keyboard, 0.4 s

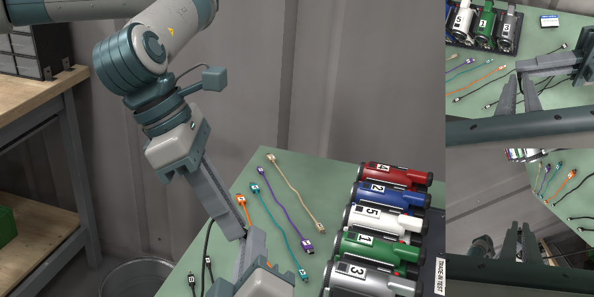R 38 443 500, 12 12 99, -52 86 -4, 10. L 12 425 511, 48 86 -15, -11 -11 -99, 13. Camera 610, 0 51 86, 100 1 0

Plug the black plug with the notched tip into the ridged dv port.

R> z18 L> x13
